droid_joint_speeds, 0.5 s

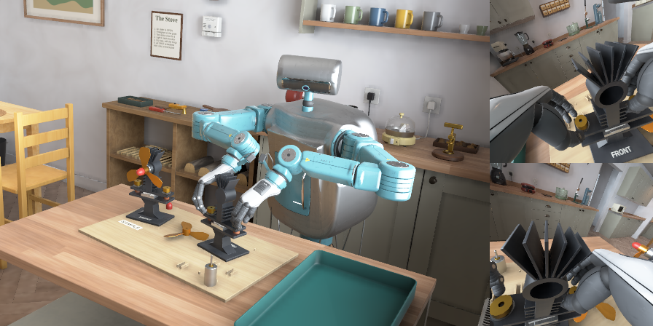R joints 103 -3 -89 89 46 -89 125, 557 126 128, 18 38 -91, 91 -42 0, 29, tips 15 25 124, 21 68 125, 4 69 125. L joints 105 68 -90 130 55 -70 96, 524 235 127, 12 -32 -94, -94 -35 0, 27, tips 15 -26 124, 22 -69 125, 4 -68 125. Torso joints 199. Base. Camera 1312 1338 707, -55 -78 -29, -83 56 7

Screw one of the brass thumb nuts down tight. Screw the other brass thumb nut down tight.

[0.05, 0.00, 0.07, 0.00, 0.06, -0.03, -0.06, 0.64, 0.002, -0.006, 0.000, 0.000, 0.006, 0.000, 0.000, 0.006, 0.000, 0.07, 0.00, 0.07, -0.02, 0.15, -0.04, -0.10, 0.64, 0.002, 0.005, 0.000, -0.001, -0.006, 0.000, 0.000, -0.007, 0.000, 0.000, 0.000, 0.000, 0.000]
